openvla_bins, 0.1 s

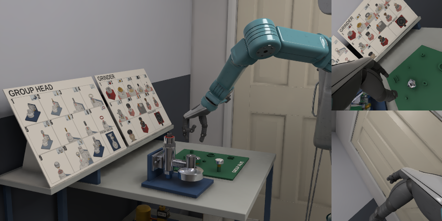R 792 -235 1945, -94 -6 33, 32 -48 82, 96, tips 15 -12 123, 21 106 124, 4 106 125. L 105 102 1420, -1 98 18, 92 8 -39, 28, tips 15 -16 124, 16 -76 126, 6 -44 74. Base. Camera 485, 1 -98 -19

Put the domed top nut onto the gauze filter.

128 128 128 128 128 128 255 128 128 128 128 128 128 128 128 128 131 136 134 128 128 128 62 128 132 129 128 124 129 128 128 130 128 128 128
